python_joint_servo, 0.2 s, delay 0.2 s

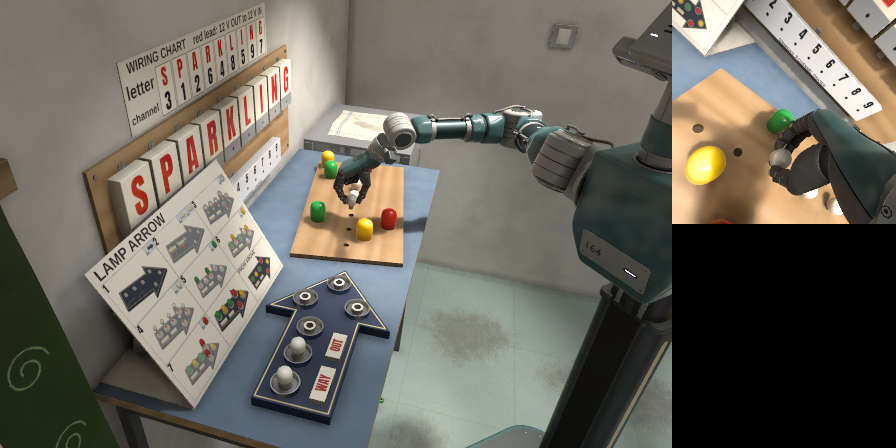R joints 109 126 -108 111 65 -56 22, 295 -596 81, 2 0 -100, 86 -52 2, 19, tips 15 29 124, 24 63 125, 6 64 125, -10 41 57, -22 42 52. Torso joints 700. Base. Camera 840 417 758, -37 -75 -55, -90 43 3
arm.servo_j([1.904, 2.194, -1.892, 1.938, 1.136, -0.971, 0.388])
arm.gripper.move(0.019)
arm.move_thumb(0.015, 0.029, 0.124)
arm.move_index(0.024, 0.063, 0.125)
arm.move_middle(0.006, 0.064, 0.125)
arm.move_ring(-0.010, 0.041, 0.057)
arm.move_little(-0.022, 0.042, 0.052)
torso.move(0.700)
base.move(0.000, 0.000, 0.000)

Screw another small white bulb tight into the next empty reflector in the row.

arm.servo_j([1.934, 2.048, -1.959, 2.051, 1.115, -0.984, 0.462])
arm.gripper.move(0.004)
arm.move_thumb(0.016, 0.043, 0.121)
arm.move_index(0.023, 0.058, 0.124)
arm.move_middle(0.006, 0.056, 0.122)
arm.move_ring(-0.011, 0.043, 0.056)
arm.move_little(-0.022, 0.042, 0.051)
